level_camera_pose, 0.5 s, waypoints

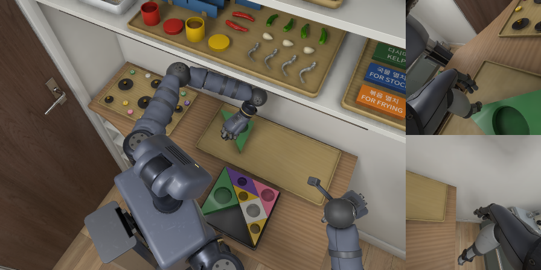R 393 966 297, 0 100 0, 84 0 55, 96, tips 15 -12 123, 21 106 124, 4 106 125, -13 107 122, -28 104 102. L 84 1141 684, 2 100 -1, 85 -1 53, 27, tips 16 -26 124, 24 -67 125, 7 -67 125, -10 -40 66, -21 -39 59. Base. Camera 2043, -3 86 51, 100 3 0
R598742324500600500584500555096t500500500i500500500m500500500r500500500l500500500 L521785421502600499585499553027t500500500i500500500m500500500r500500500l500500500 B500500500

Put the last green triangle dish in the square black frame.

R598741324 L522789435500600500594500533027m501500500
